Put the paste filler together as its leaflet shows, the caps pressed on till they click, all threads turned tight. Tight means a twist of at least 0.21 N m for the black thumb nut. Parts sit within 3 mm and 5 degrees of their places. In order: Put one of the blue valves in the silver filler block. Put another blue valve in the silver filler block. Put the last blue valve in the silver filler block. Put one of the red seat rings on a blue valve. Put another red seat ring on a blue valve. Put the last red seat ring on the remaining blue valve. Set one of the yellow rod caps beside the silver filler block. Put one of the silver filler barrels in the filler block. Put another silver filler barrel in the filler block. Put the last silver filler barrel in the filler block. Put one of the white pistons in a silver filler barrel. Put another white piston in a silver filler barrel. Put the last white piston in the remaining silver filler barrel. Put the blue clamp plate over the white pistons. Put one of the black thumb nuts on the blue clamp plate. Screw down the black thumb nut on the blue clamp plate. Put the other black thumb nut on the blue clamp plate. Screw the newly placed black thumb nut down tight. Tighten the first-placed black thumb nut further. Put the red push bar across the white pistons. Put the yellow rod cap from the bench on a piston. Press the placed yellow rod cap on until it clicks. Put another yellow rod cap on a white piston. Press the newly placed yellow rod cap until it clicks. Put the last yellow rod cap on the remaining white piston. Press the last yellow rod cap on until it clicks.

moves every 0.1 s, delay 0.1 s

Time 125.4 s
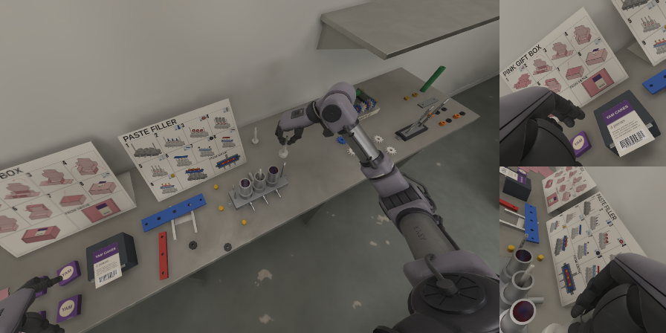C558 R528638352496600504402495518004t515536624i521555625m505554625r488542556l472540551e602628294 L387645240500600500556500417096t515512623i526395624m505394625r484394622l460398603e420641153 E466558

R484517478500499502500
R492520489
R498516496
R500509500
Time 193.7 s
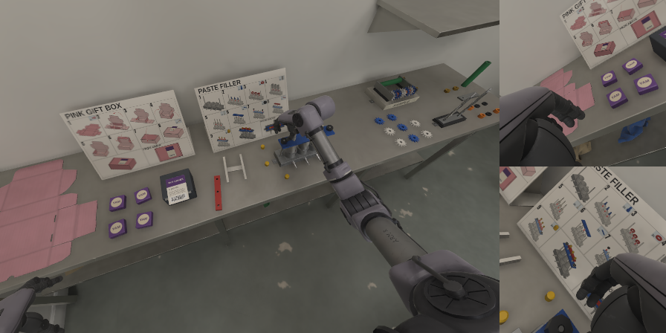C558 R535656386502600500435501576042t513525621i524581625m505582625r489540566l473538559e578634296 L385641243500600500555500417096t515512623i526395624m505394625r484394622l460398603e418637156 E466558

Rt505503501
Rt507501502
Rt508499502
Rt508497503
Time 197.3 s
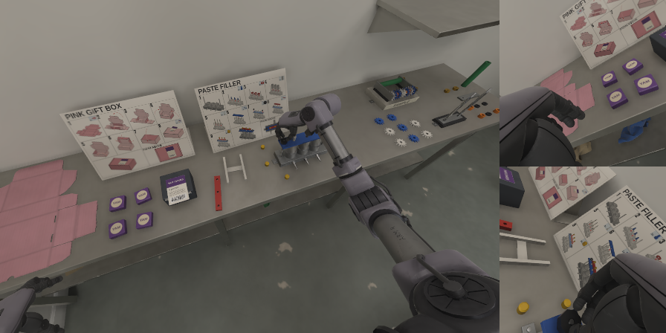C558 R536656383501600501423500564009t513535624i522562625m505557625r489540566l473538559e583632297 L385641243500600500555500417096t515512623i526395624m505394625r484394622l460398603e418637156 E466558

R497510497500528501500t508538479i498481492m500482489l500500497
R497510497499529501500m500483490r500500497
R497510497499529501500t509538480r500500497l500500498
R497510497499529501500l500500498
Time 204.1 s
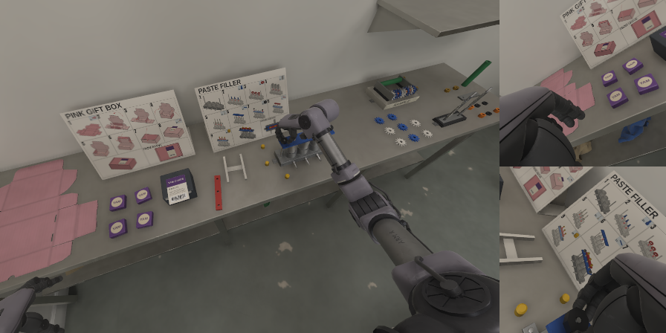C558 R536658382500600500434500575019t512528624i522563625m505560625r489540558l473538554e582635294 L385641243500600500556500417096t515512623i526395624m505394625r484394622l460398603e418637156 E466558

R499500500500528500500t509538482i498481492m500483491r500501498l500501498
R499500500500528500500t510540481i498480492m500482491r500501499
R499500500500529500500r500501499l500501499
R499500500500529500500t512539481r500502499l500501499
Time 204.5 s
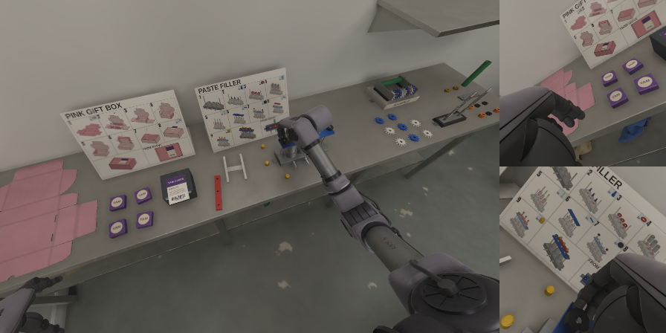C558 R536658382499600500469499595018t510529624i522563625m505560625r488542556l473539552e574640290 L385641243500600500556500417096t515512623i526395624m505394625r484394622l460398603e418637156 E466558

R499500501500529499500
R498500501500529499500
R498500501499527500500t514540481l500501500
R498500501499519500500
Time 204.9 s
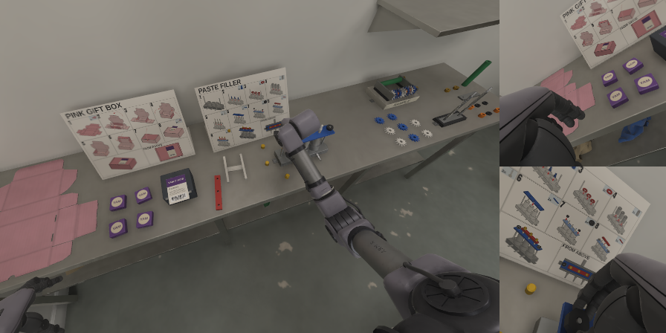C558 R536658382500600501504499600018t509528624i522562625m505561625r488543556l472540551e563642288 L385641243500600500556500417096t515512623i526395624m505394625r484394622l460398603e418637156 E466558

hold
R499500500t516540481
hold
Rt514534487i499485495m500485493
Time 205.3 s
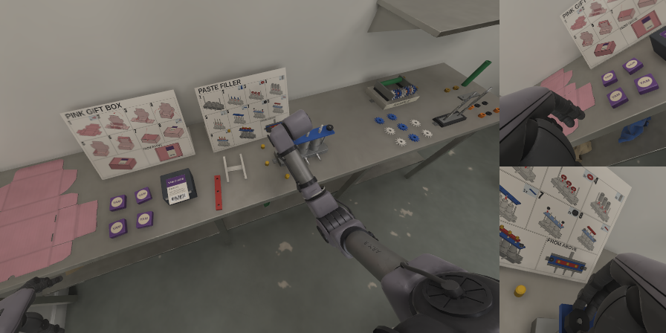C558 R536658382500600500514500599018t510528624i522562625m505561625r488543556l472541551e561642288 L385641243500600500556500417096t515512623i526395624m505394625r484394622l460398603e418637156 E466558

R498500500500501500500t505514497i499494499m500494498
Rt499500500i500500499m500501500
Rt500499500i500501500
R499500500
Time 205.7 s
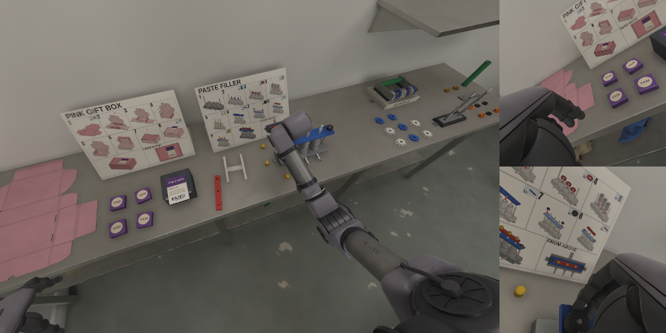C558 R536658382500600501515499599022t507526624i522564625m505563625r488543556l472541551e561642288 L385641243500600500556500417096t515512623i526395624m505394625r484394622l460398603e418637156 E466558

Rt502500500i500501500m500500499
Rt501498500i500502500m500502500
Rt503495500i501507500m500507500r500499502l500499502
Rt506492500i501510500m500512500r500499505l500499504
Rt505495500m500509500r500499505l500499504
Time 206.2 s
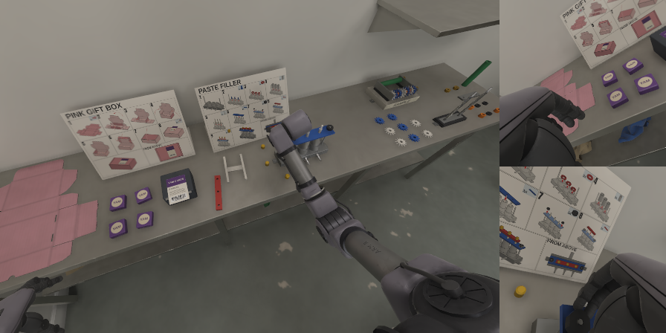C558 R535658382500600500515500599030t510523624i522568625m505567625r488543557l472540552e560642288 L385641243500600500556500417096t515512623i526395624m505394625r484394622l460398603e418637156 E466558

Rt504498500i500504500m500504500r500499505l500499505
Rt501501500i500500501r500499505
R500499500t501499500i500501500m500501500r500499504l500499503
R500493500i500502500m500503500r500499503l500499502
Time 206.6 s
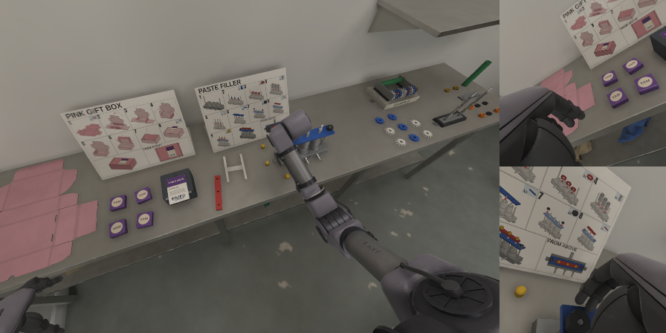C558 R535658382500600500515500599039t514519624i523574626m505573625r489541563l473539558e560642288 L385641243500600500556500417096t515512623i526395624m505394625r484394622l460398603e418637156 E466558

R501485501r500499502
R508477503500495500500t500499500
R517474506500489500500
R532476511500482500500
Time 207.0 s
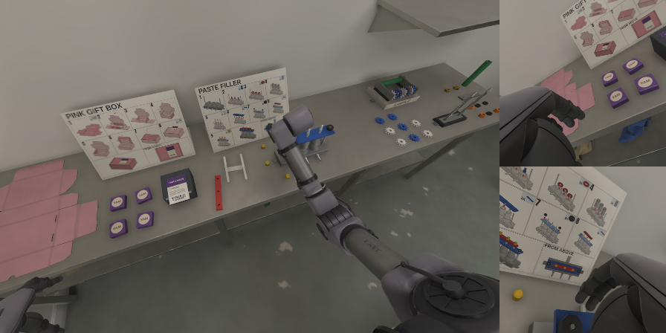C558 R537651383500600501511499599043t515518624i523576625m505576625r489540566l473538559e565639292 L385641243500600500555500417096t515512623i526395624m505394625r484394622l460398603e418637156 E466558

R543483515500475500500
R549489517499471500500
R550493517499469500500
R550497517500469501500
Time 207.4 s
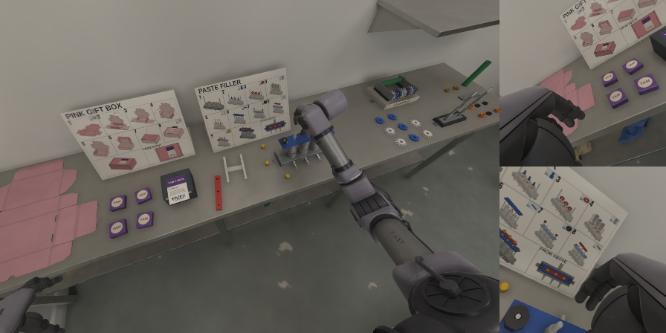C558 R558644390501600500468501595043t515518624i523576625m505576625r489540566l473538559e595625297 L385641243500600500555500417096t515512623i526395624m505394625r484394622l460398603e418637156 E466558

R550500517500470501500
R548502517501472501500
R544505516501474501500
R537508513500478500500
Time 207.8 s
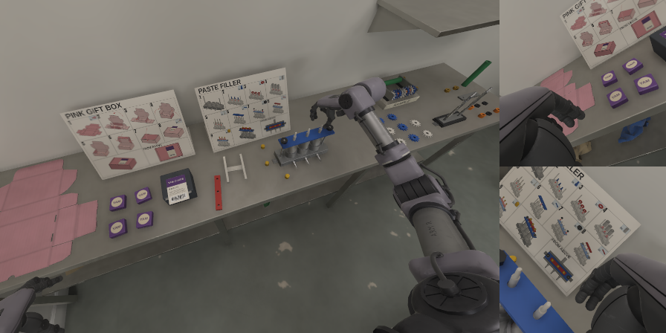C558 R576645396500600500436500577043t515518624i523576625m505576625r489540566l473538559e606611302 L385641243500600500555500417096t515512623i526395624m505394625r484394622l460398603e418637156 E466558

R529510510500482500500
R519513507500487500500
R511513504501492500500
R506509502
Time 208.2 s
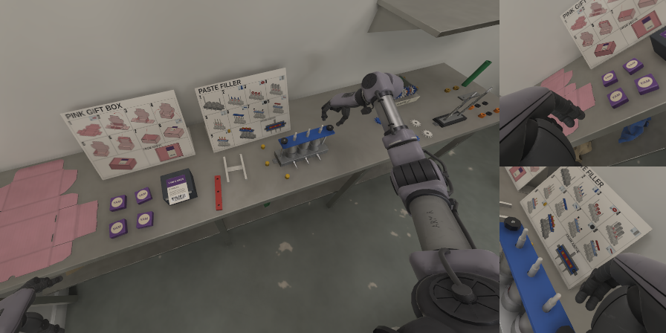C558 R587650400499600500419499559043t515518624i523576625m505576625r489540566l473538559e600607308 L385641243500600500556500417096t515512623i526395624m505394625r484394622l460398603e418637156 E466558

R502503501500499499500
hold
hold
hold
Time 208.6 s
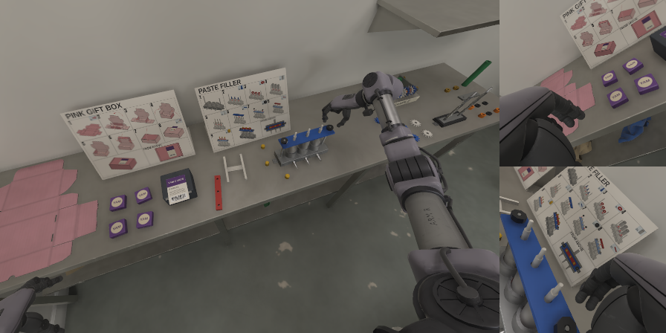C558 R587651401500600500419500558043t515518624i523576625m505576625r489540566l473538559e599606309 L385641243500600500556500417096t515512623i526395624m505394625r484394622l460398603e418637156 E466558

hold
R500501499
hold
hold
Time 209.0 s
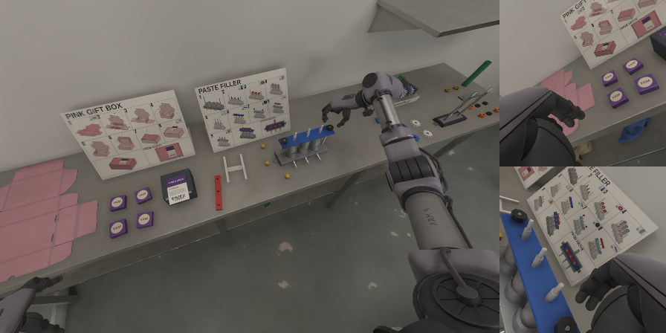C558 R587651400500600500419500558043t515518624i523576625m505576625r489540566l473538559e599607308 L385641243500600500555500417096t515512623i526395624m505394625r484394622l460398603e418637156 E466558

hold
R499506500t500501500i500499500m500499500
R499513501t500503500
R499515500t501514498i500494499m500494498r500500498l500500499
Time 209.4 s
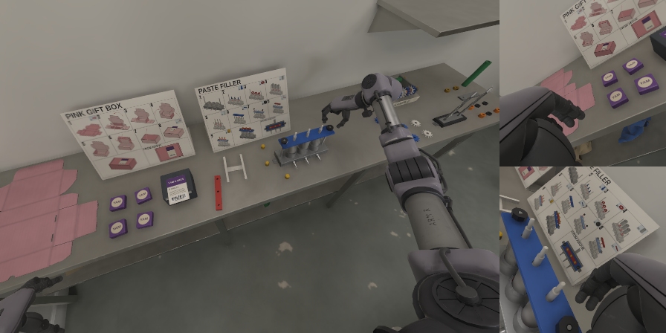C558 R587654400500600500419500558042t515519624i523575625m505576625r489540566l473538559e598607309 L385641243500600500555500417096t515512623i526395624m505394625r484394622l460398603e418637156 E466558

R500512501t500501500i500499500m500499500r500500501l500500501
R500510500t501510498i500494499m500494499r500500499l500500499
R500508500t500493501i500502501m500501501r500500501l500500501
Rt500494501
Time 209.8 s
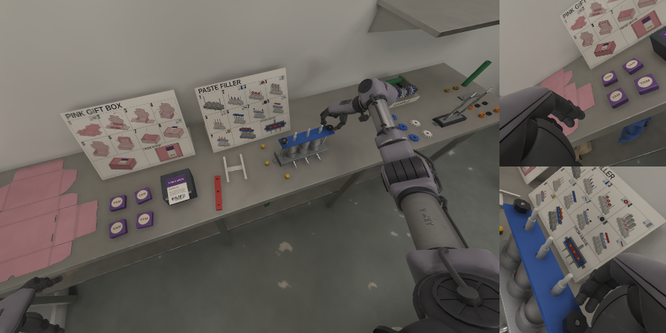C558 R587658400500600500419500558033t515523624i523572625m505572625r489540566l473538559e597608309 L385641243500600500555500417096t515512623i526395624m505394625r484394622l460398603e418637156 E466558

Rt499492502
R500500501t500497501i500501500
Rt500501500
R500500500
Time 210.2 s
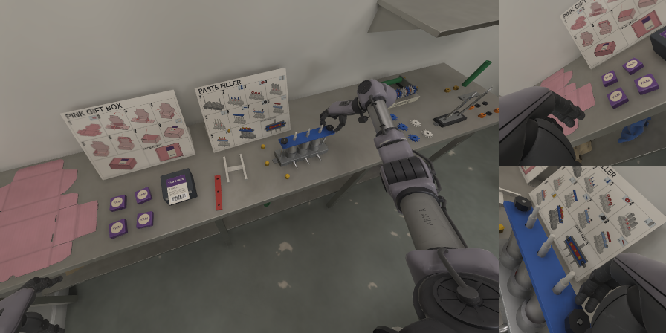C558 R587658401500600500419500558040t515519625i523574625m505573625r489540566l473538560e596608309 L385641243500600500555500417096t515512623i526395624m505394625r484394622l460398603e418637156 E466558

Rt500504499i500498500m500499500
R500500500500501500500t500506500i500495500m500495500
R500500500
Rt500504500i499495500m500495500
R500500500500501500500t500499500i499495500m500495500
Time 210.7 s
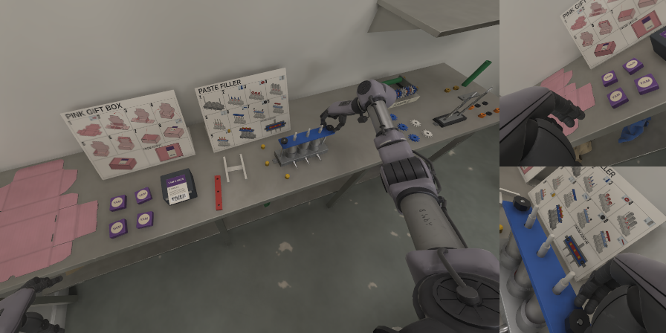C558 R587658400500600500419500559031t515524625i522569625m505569625r489540566l473538560e597609309 L385641243500600500555500417096t515512623i526395624m505394625r484394622l460398603e418637156 E466558

Ri499495500m500495500
Ri499494500m500495500
Ri499494500m500495500
R500500500500501500500i499494500m500495500
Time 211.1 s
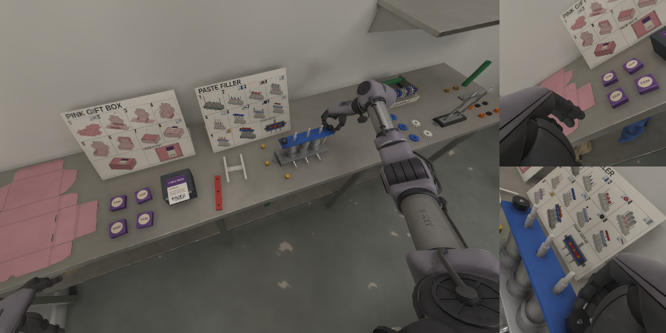C558 R587658401500600500420500560026t515522625i522564626m505563625r489540566l473538560e597609308 L385641243500600500556500417096t515512623i526395624m505394625r484394622l460398603e418637156 E466558

R501500500500504500500i500500499m500495500
R501500500500507500500t501515497i499493498m500495498r500500499l500500499
R502500499500516500500t502529491i499486494m500489494r500500497l500500497
R501500499500525500500t504541483i498478491m500482489
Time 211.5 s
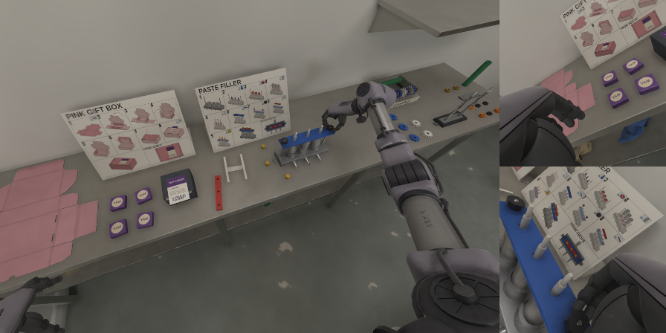C558 R587658401500600500428500569022t514525624i522562626m505561626r489540565l473538559e601611305 L385641243500600500555500417096t515512623i526395624m505394625r484394622l460398603e418637156 E466558

R501500500500529500500t505537485i498480491m500482490r500500497
R501500500500531500500t507539483i498478491m500480489r500500497l500500498
R501500500500531500500l500500498
R501500500500531500500t509538483r500500497l500500498
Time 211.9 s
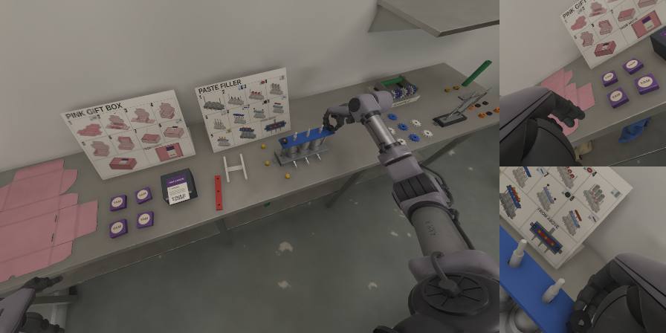C558 R587658401500600500463500593020t512526624i522561625m505562625r489540561l473538556e606616298 L385641243500600500555500417096t515512623i526395624m505394625r484394622l460398603e418637156 E466558

R501500500500530500500r500501497l500500498
R501500500500530499500
R500500499500531499500r500501497l500501498
R500500499500531500500
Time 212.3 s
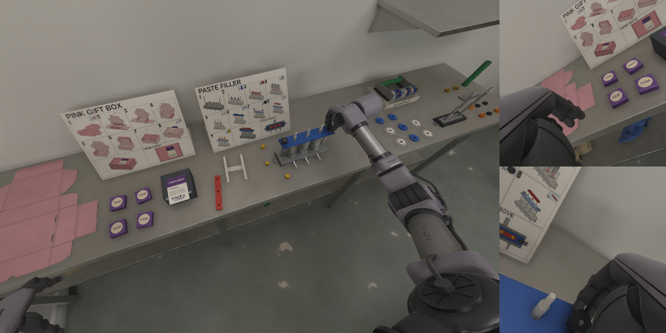C558 R587658401500600500501500600020t513526624i522561625m505562625r488541558l473538554e601622296 L385641243500600500556500417096t515512623i526395624m505394625r484394622l460398603e418637156 E466558

R500500499500530500500
R500500499499531499500t509538483i498477490r500501499l500501498
R499500499499531499500
R499500499499531500500
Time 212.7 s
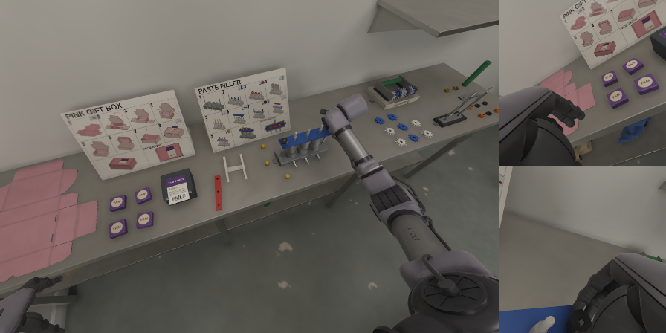C558 R587658401500600501543500590020t512527624i522561626m505562625r488542556l472539552e590627299 L385641243500600500556500417096t515512623i526395624m505394625r484394622l460398603e418637156 E466558

R499500499499531500500
R498500499499529500500
R498500499499519499500
Rt511537483r500501500l500501500
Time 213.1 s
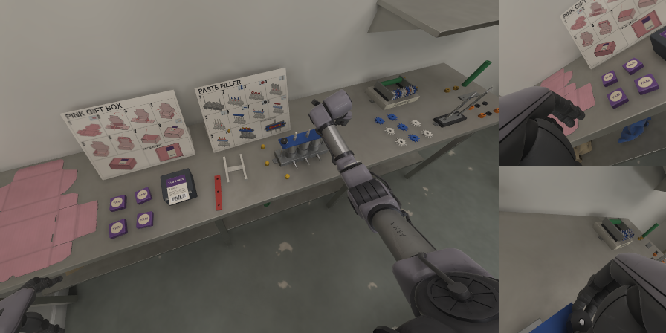C558 R587658401500600501576500565020t511527624i522561626m505563625r488542556l472540551e578626304 L385641243500600500556500417096t515512623i526395624m505394625r484394622l460398603e418637156 E466558

hold
hold
R500500500500500500500t513538483
hold
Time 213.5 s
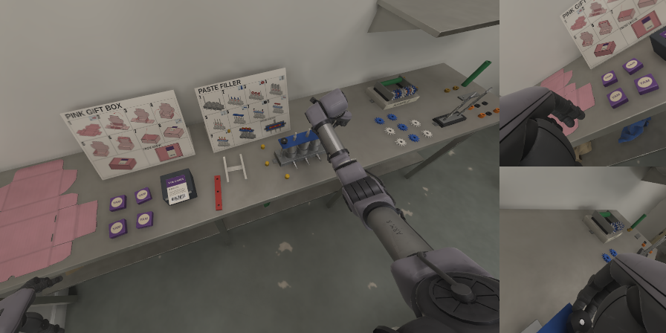C558 R588659401501600501577499564020t512527624i522561626m505562625r488543556l472540551e578626304 L385641243500600500556500417096t515512623i526395624m505394625r484394622l460398603e418637156 E466558

hold
R499500500
Rt510535486i498479491m500482491
Rt505517496i499490497m500491497
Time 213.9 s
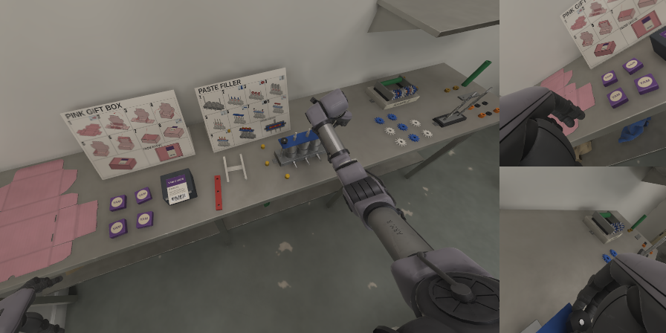C558 R588658401501600501577499564021t513526624i522561626m505562625r488543556l472540551e578626304 L385641243500600500555500417096t515512623i526395624m505394625r484394622l460398603e418637156 E466558

Rt499500500i500500501m500499500
Rt500499500i500501500m500501500
hold
Rt501500499i500501499m500500499
Rt501499499i500502499m500501499
Rt501495499i501506499m500505499r500499501l500499501
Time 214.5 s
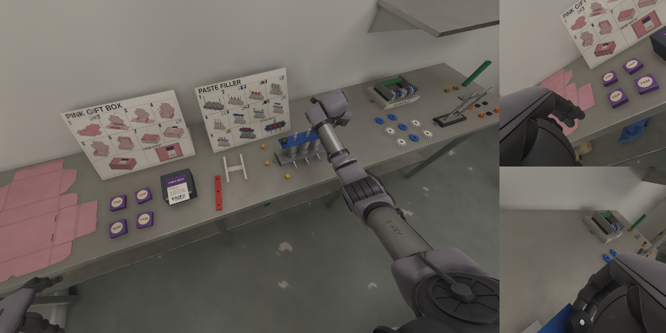C558 R588658401501600501577499564025t513524624i522564626m505565626r488543556l472540551e578626304 L385641243500600500556500417096t515512623i526395624m505394625r484394622l460398603e418637156 E466558

Rt502495500i501510499m500508499r500499505l500499504
Rt501497501i501508500m500507500r500497507
Rt501500501r500498507l500499505
R500500500500486501500r500499505l500499504
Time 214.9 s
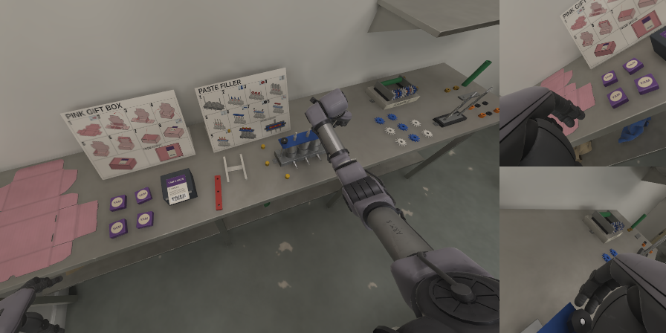C558 R588659401501600501577499563038t514520624i523573625m505573625r489540563l473539555e578626304 L385641243500600500555500417096t515512623i526395624m505394625r484394622l460398603e418637156 E466558

R499500499499466501500r500500503l500499504
R500500498499453500500i500499500l500499503
R500499499500449500500
R499499500501448501500r500500501
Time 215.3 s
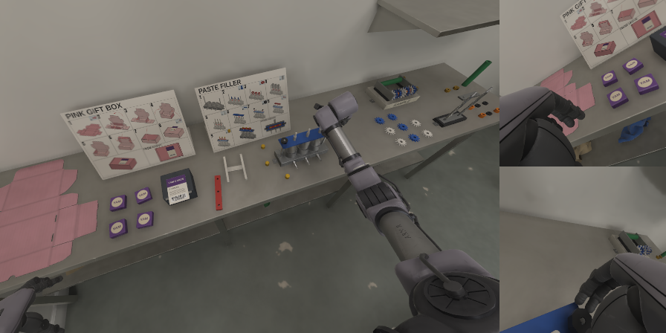C558 R587659400501600499529500596037t515521624i523573625m505573625r489540565l473538559e595625298 L385641243500600500555500417096t515512623i526395624m505394625r484394622l460398603e418637156 E466558

R500499500501450501500
R500499500500450501500
R501499501500450501500
R500499501500453501500
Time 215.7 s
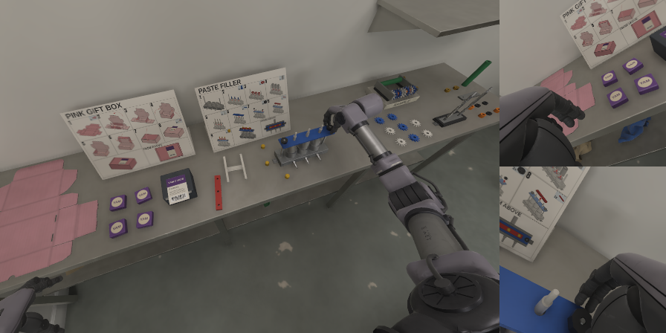C558 R587659400501600499467501594037t515521624i523573625m505573625r489540566l473538560e605616298 L385641243500600500555500417096t515512623i526395624m505394625r484394622l460398603e418637156 E466558

R501498501500453501500
R499499500500462501500
R498499500501478501500
R499500499
